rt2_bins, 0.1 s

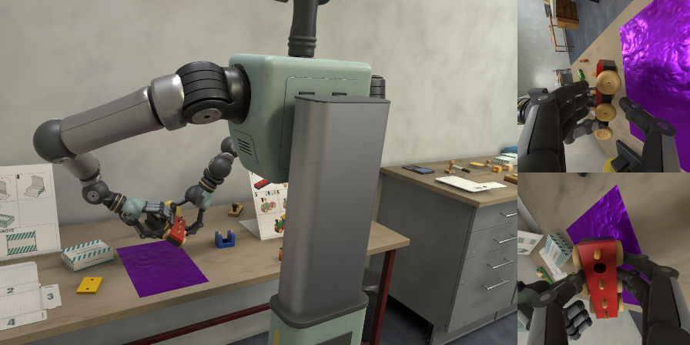R 452 144 112, 11 53 -84, -36 -77 -54, 38, tips 0 -32 145, 23 33 147, 0 24 146, -23 34 147. L 416 210 127, -28 -82 -50, 20 46 -86, 45, tips 0 32 144, 23 -31 146, 0 -30 146, -23 -30 146. Base. Camera -735 571 669, 82 -50 -28, -50 -86 7

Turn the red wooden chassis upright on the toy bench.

0 127 128 128 128 130 128 208 128 128 128 128 128 128 128 128 128 128 128 128 130 136 133 128 128 128 163 128 128 128 128 128 128 128 128 128 128 128 128 128 128 128
